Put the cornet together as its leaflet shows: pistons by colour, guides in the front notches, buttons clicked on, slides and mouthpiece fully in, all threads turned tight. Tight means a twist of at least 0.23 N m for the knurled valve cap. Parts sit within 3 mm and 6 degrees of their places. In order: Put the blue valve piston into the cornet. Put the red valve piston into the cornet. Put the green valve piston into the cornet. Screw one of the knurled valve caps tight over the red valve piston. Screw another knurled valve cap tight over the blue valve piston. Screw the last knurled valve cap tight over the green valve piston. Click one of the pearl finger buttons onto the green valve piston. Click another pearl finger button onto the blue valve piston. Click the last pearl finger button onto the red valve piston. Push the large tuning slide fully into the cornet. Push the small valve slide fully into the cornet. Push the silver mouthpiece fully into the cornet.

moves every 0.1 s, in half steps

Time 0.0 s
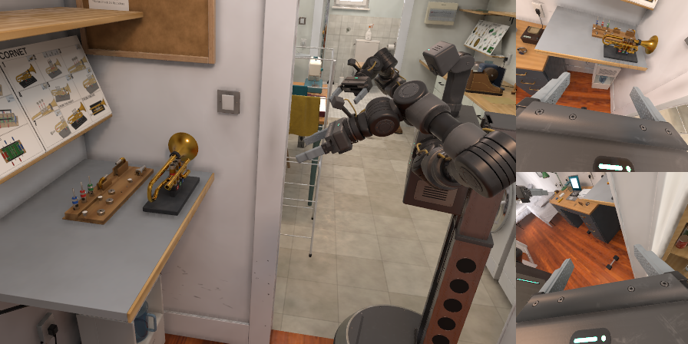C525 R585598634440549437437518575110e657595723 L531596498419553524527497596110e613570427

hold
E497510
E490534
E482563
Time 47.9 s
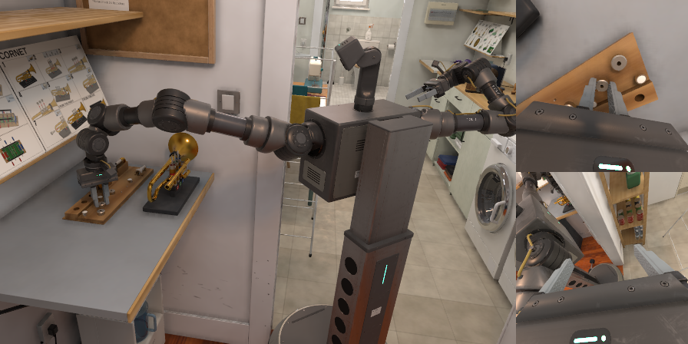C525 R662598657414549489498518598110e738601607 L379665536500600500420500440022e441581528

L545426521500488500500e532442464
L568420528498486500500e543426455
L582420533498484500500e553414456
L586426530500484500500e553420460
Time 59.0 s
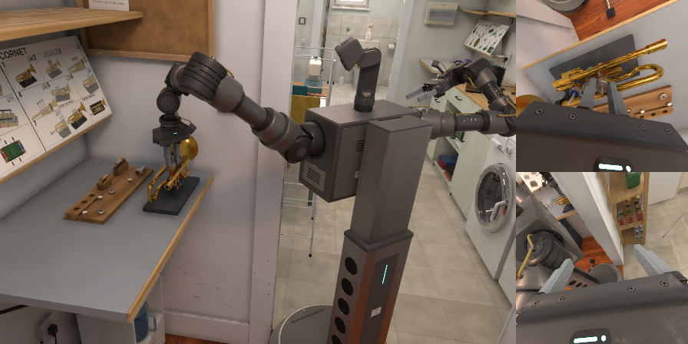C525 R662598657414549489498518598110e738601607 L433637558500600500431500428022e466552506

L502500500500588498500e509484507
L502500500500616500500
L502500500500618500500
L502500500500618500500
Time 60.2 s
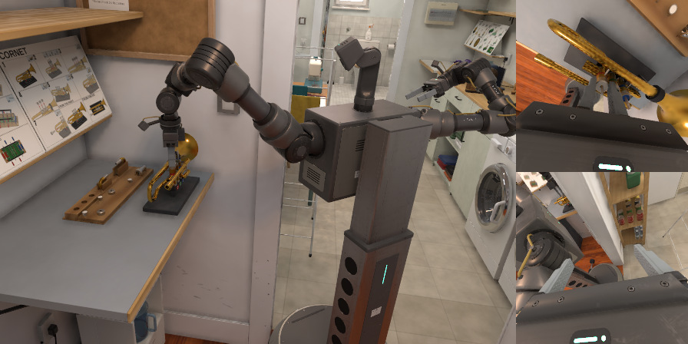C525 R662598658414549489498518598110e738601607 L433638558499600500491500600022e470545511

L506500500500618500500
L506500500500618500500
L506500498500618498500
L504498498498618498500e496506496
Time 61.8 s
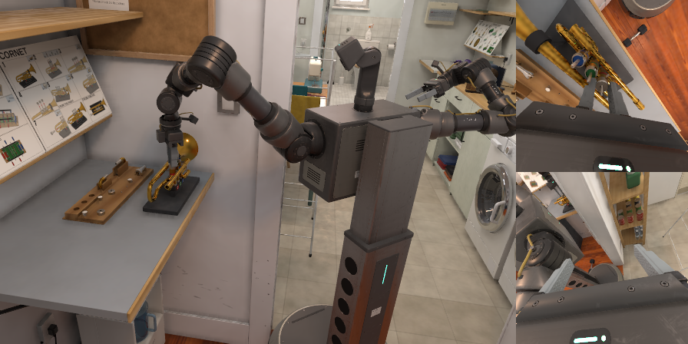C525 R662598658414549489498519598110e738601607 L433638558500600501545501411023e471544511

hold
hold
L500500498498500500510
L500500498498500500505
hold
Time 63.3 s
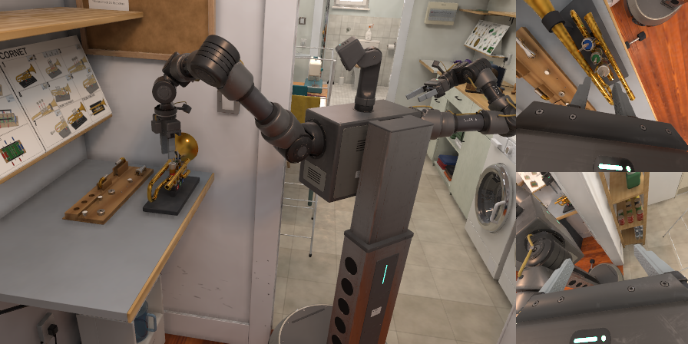C525 R663598658414549489498519598110e738601608 L429629555500600501566501425046e472544510

L406534440500398498500
L402546438498400500500
L404550438498398500500
L408552438498400502500
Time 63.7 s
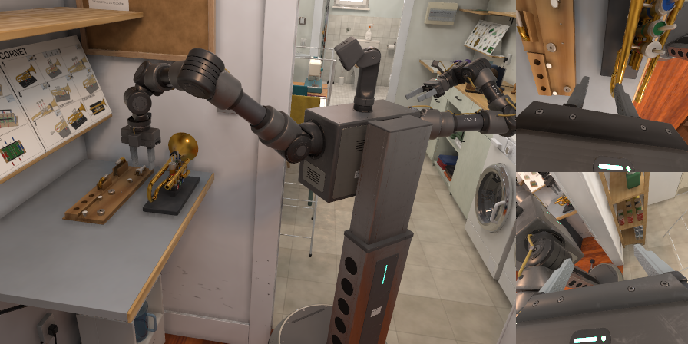C525 R662598657414549489498518598110e738601607 L411636543501600501598499481046e463552511

L408556440498398502500
L408560440498398502500
L408564442498398500500
L416566447500398500500
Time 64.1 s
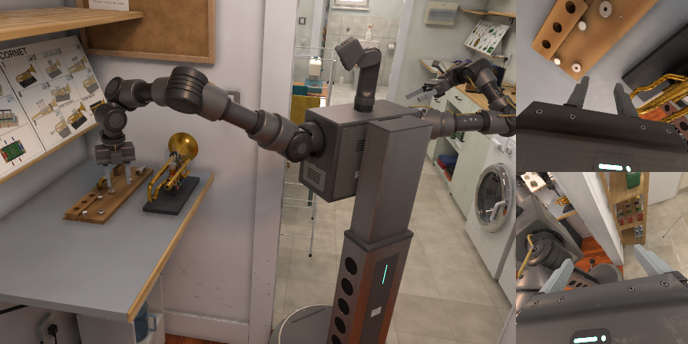C525 R662598657414549489498518598110e738602607 L393647532500600500588499548046e453565514

L427566455498402502500
L448562465498412502500
L468552478498430502500
L485534491500458502500
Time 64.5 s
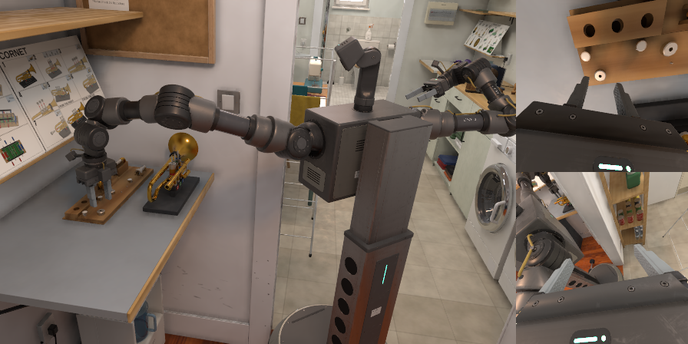C525 R662598658414549489498518598110e738601607 L382659525500600500547500588046e445578520

L496514496500482502500
L500502500
hold
hold
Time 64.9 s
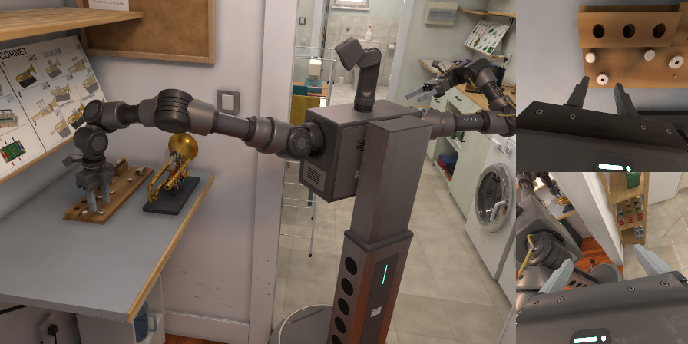C525 R663598657414549489498518598110e738601608 L382661524500600500539500592046e444579519

hold
hold
L500514500500502500489
L498526502
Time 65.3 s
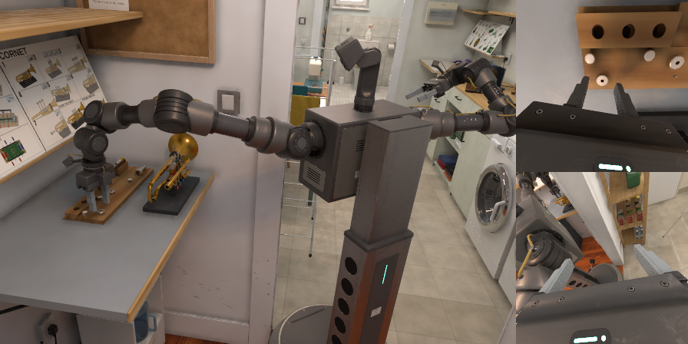C525 R663598657414549489498518598110e738601608 L382662525500600500540500592046e444580519

L500530502
L498522502
L500512500
hold
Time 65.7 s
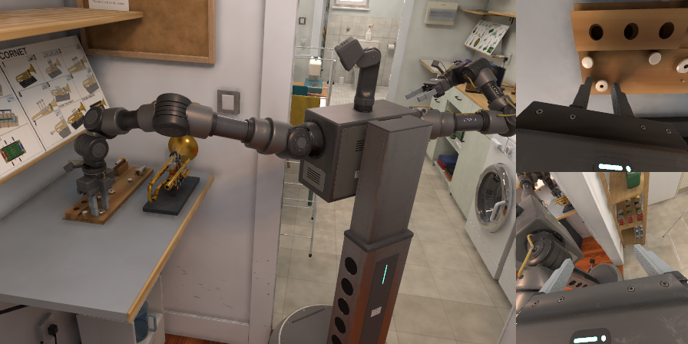C525 R662598657414549489498518598110e738601607 L381666525500600500540500591035e443582519

hold
hold
L500500500500500500465
hold
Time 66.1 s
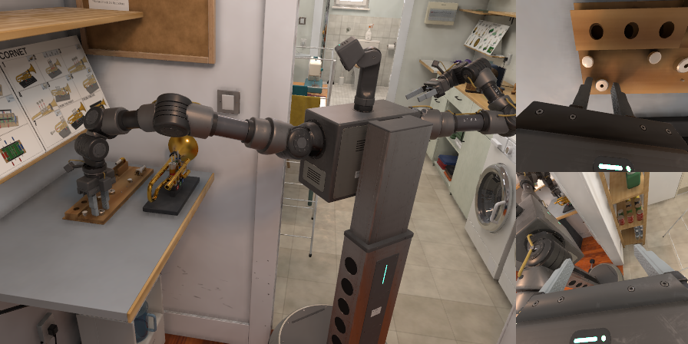C525 R662598657414549489498518598110e738601607 L382666525500600500540500591030e444582519

hold
hold
hold
hold
L509474507500474500500
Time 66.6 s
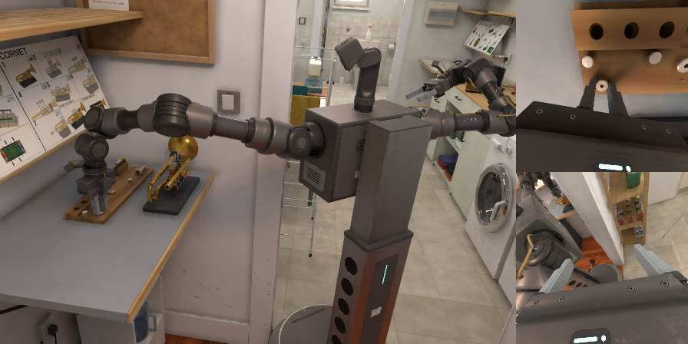C525 R662598657414549489498518598110e738601607 L382666525500600500540500592022e444582519

L519450519500444498500e514464497
L538430536500416500500e527438486
L559428550500400498500e539424481
L570428559500390500500e545424477
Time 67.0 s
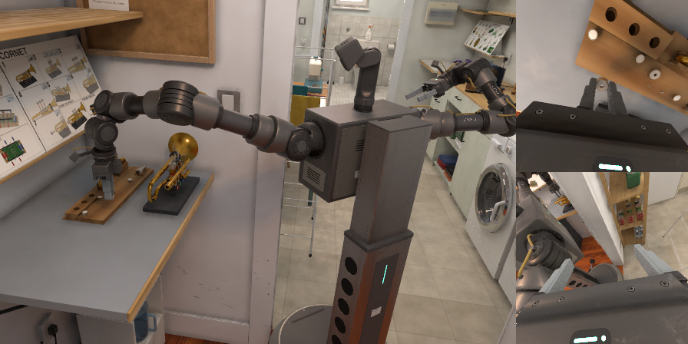C525 R662598657414549489498518598110e738601607 L390653532500600500484500599022e448573516

L574434561500390498500e543426487
L574440563500390498500e542436491
L574444565502390498500e540438497
L575446567502390498500e538446499
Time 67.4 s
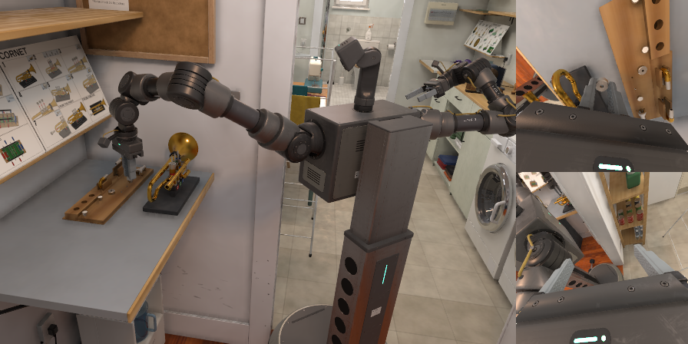C525 R662598657414549489498518598110e738602607 L403642544499600500423500564022e456560513

L579444569502388498500e536446504
L579446571500388498500e535450508
L579448571500388498500e531456510
L579452571500388498500e523470509
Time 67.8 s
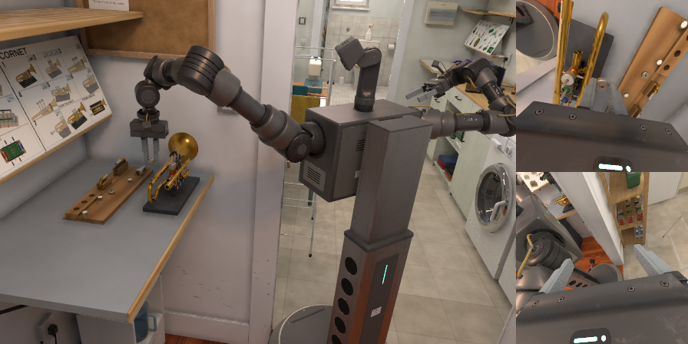C525 R663598657414549489498518598110e738601607 L418631557499600500400499496022e463550514

L579456571502388498500e525470512
L577464569502388498500e523470517
L570474561502394498500
L553496549500408498500
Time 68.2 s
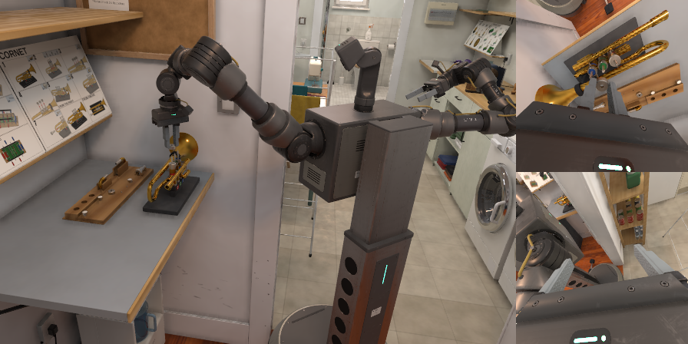C525 R663598658414549489498519598110e738601608 L432625569499600500428499431022e467545517

L532518530500430498500
L513522515502458498500
L502512506502482500500
hold
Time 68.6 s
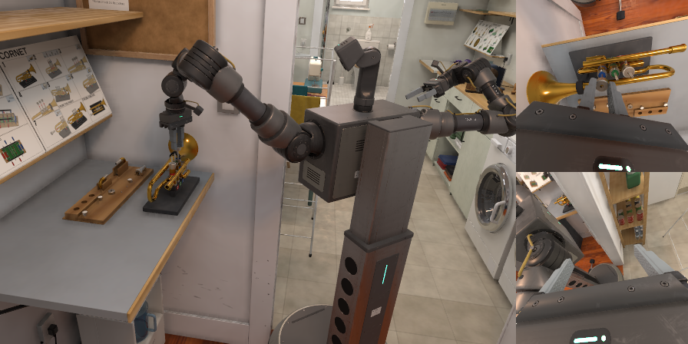C525 R662598657414549489498518598110e738601608 L435628572500600500447500415022e465547517

hold
hold
hold
hold
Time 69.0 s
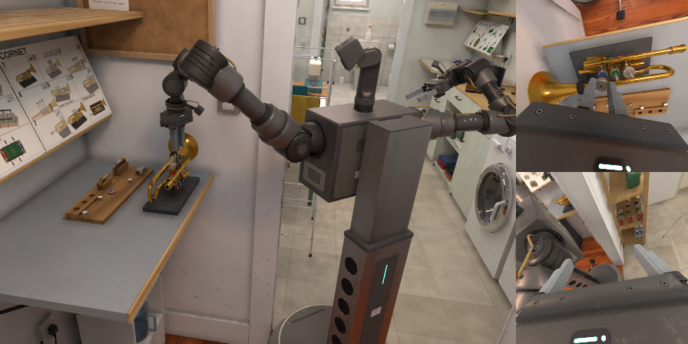C525 R663598658414549489498519598110e738601607 L435628572500600500447500415022e465547517

hold
hold
hold
L502508498
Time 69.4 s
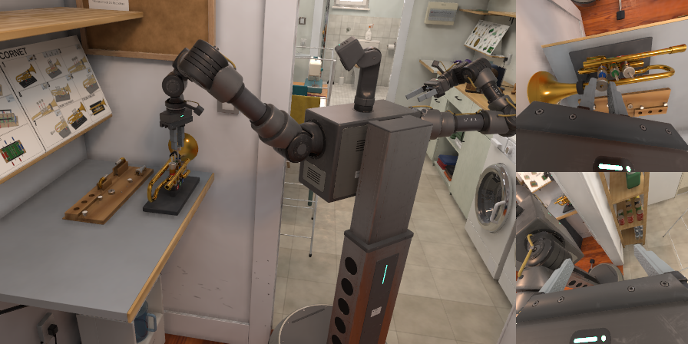C525 R663598658414549489498518598110e738601607 L435628572500600500447500415022e465547517

L502518498
L500524498
L500524498
L500528500
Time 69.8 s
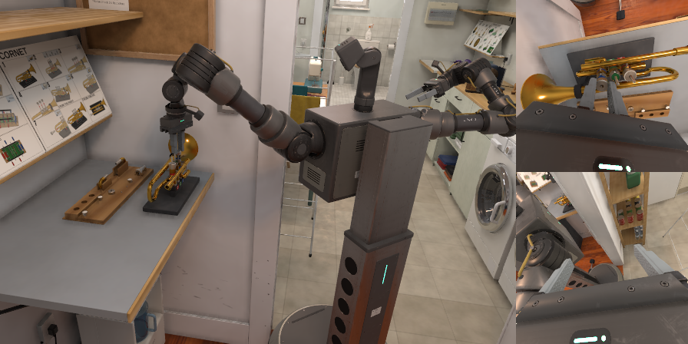C525 R662598657414549489498518598110e738601607 L435632571500600500447500415022e463549516

L500530500
L500526500
L500518500
hold
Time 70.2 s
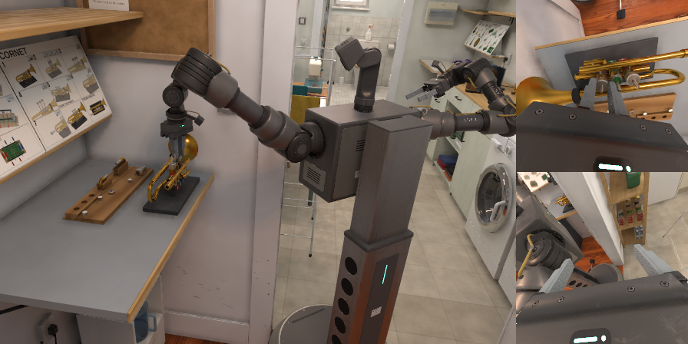C525 R663598657414549489498518598110e738601608 L435636571499600500447500415022e461552516

L500506500
hold
hold
L500506500498538498500
L500506500498578498500
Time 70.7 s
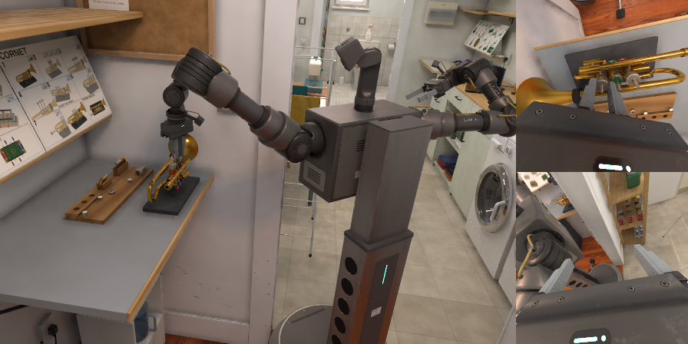C525 R663598657414549489498518598110e738601607 L435636571499600500442500419021e461551516

L500506500500604498500
L500506500500608498500
L500502500502610500500
L502502502500608500500e511484509
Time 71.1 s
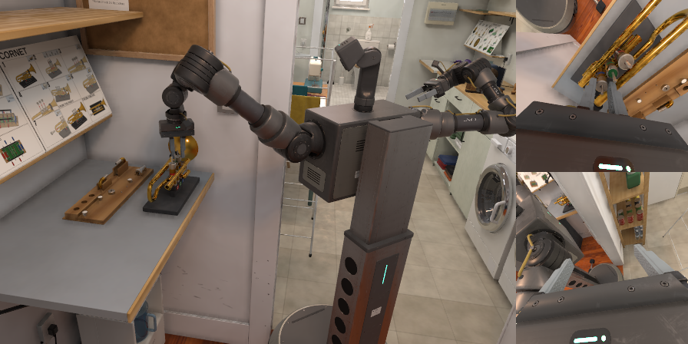C525 R662598657414549489498518598110e738601608 L435637571500600500403500474022e462550517

L502502502500608500500
L502502502500608500500
L504502502500608500500
L504502502500610500500
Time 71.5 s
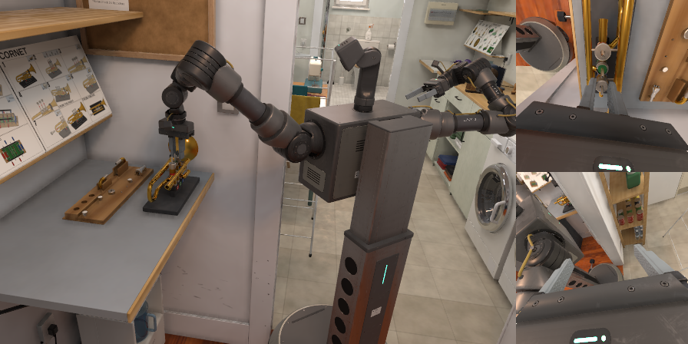C525 R662598657414549489498518598110e738602608 L435637571499600500410499543021e464547518

L504502502500610500500
L506502502500602498500
L506502500500570498500
hold
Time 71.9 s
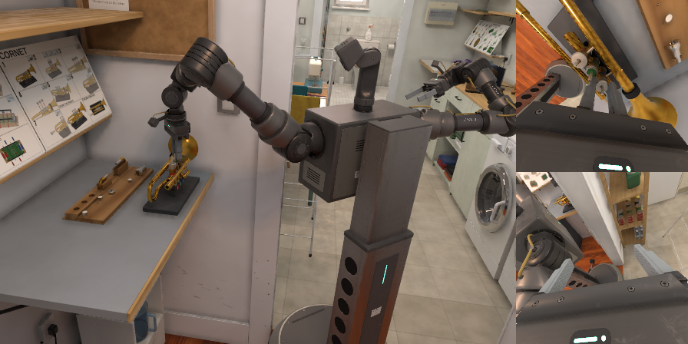C525 R662598657414549489498518598110e738602608 L435637571499600500453499588021e465545519

hold
hold
L506500500500500498510
L506500500500500498507
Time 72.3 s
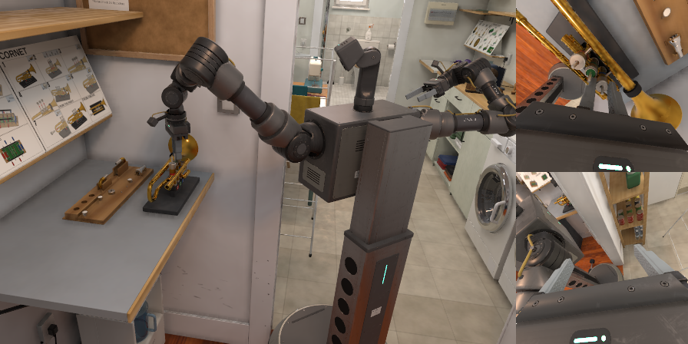C525 R662598657414549489498518598110e738602607 L435637571500600500456500590027e466545519

L504500500500500500500
hold
L500500500500494500500
L498500500500458500500
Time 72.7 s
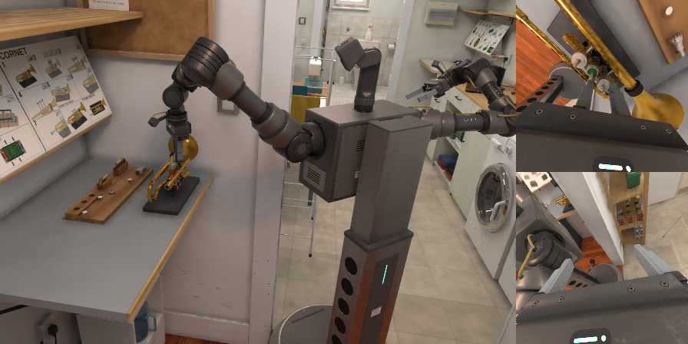C525 R662598657414549489498518598110e738602608 L435637571500600500455500589028e466545519

L500500500500418500500
L500500500500390500500
L500500500500384500500
L500500500500384500500e494506500
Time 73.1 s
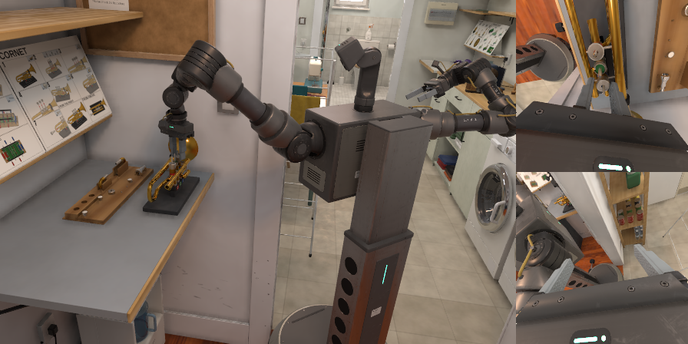C525 R663598657414549489498518598110e738601608 L435637571499600500411499546028e464548518

L500500500500384498500
L500500500500384498500
L500500500500384500500
L500500500500384500500
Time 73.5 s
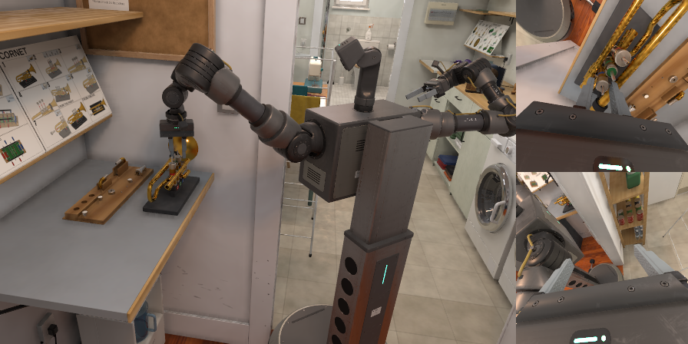C525 R662598658414549489498519598110e738601607 L435637571500600500404500471028e463549517

L500500500500392500500
L500500500500428500500
L500500500500468500500
hold
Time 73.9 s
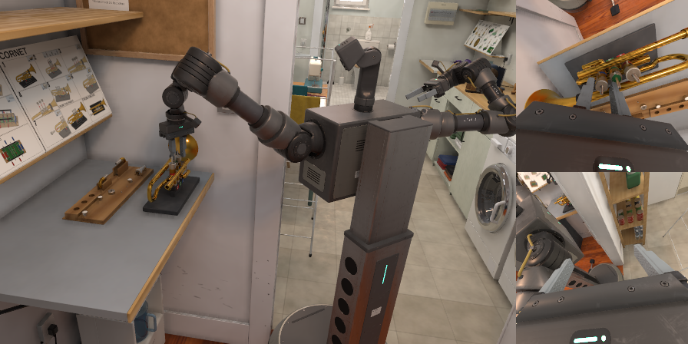C525 R662598657414549489498518598110e738601607 L435637571500600500431500428028e461551516

L500500500500500500472
hold
L500500500
hold
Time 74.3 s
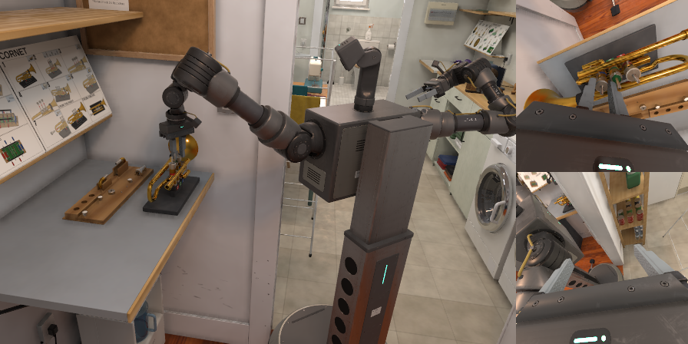C525 R662598657414549489498518598110e738601607 L435637571500600500431500428023e461551516

L500500500500506500500
L500500500500542500500
L500500500500582500500
L500500500500608500500
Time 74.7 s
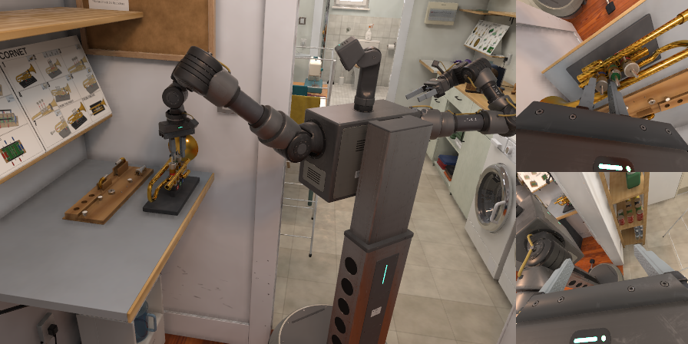C525 R662598657414549489498518598110e738601607 L435637571500600500415500448023e462550517

L502500500500614500500
L502500502500618500500
L502500502500616500500e511482511
L502500502500616500500
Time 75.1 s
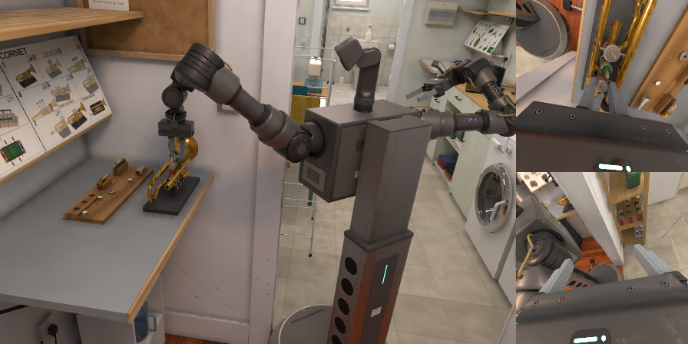C525 R662598657414549489498518598110e738601608 L435637571500600500402500520023e463548518

L504500502500616500500
L504500502500616500500
L504500500500610500510
L506500500500574500505
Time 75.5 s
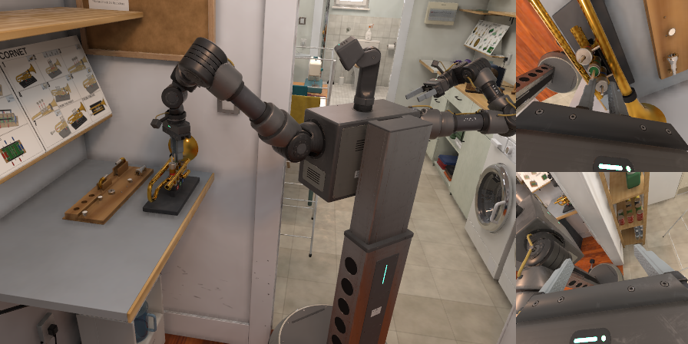C525 R662598657414549489498518598110e738601607 L435637571500600500443500582027e465545519

hold
hold
L498500500500494500500
L498500500500458500500
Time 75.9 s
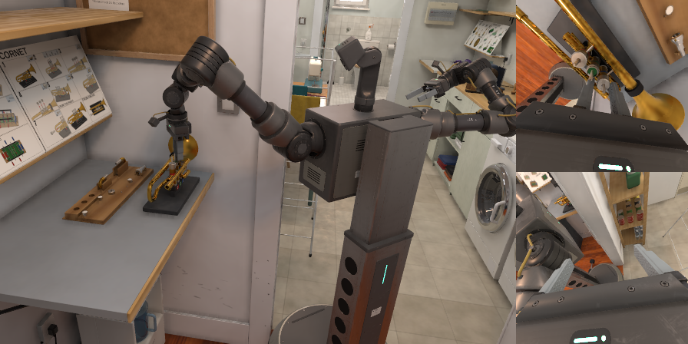C525 R663598657414549489498518598110e738601607 L435637571500600500455500589028e465545519

L498500500500418500500
L500500500500390500500
L500500500500384500500
L500500500500384500500
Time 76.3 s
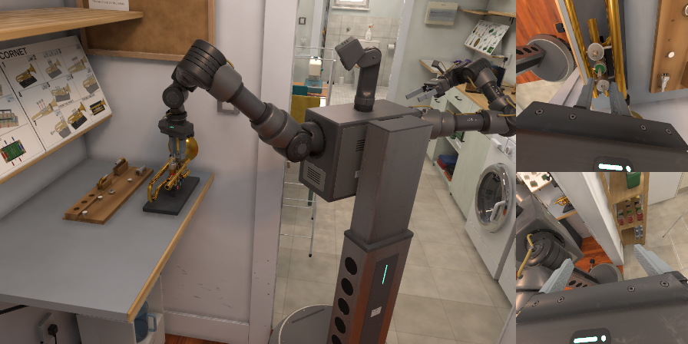C525 R663598657414549489498518598110e738601607 L435637571500600500411500546028e464547518

L500500500500384500500
L500500500500384500500
L500500500500384500500e496508496
L500500500500384498500
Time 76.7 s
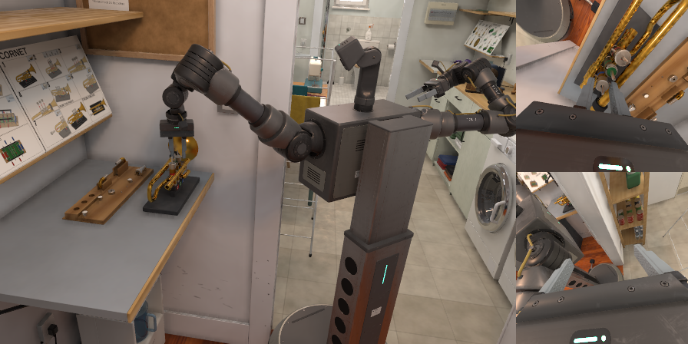C525 R662598657414549489498518598110e738601607 L435637571500600500404500472028e462550517

L500500500500390500500
L500500500500428500500
L500500500500468500500
hold
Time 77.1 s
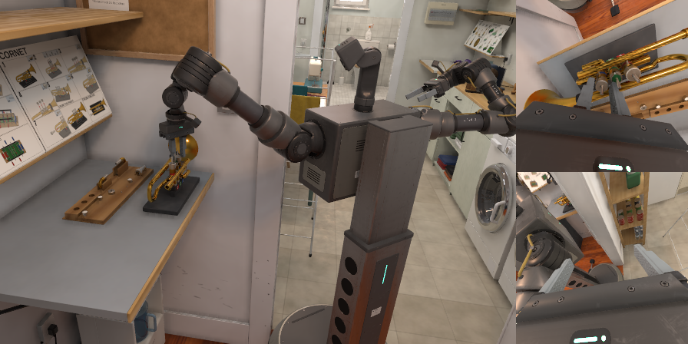C525 R662598657414549489498518598110e738601608 L435637571500600500431500428028e461551517

L502500500500500500472
hold
L500500500
hold
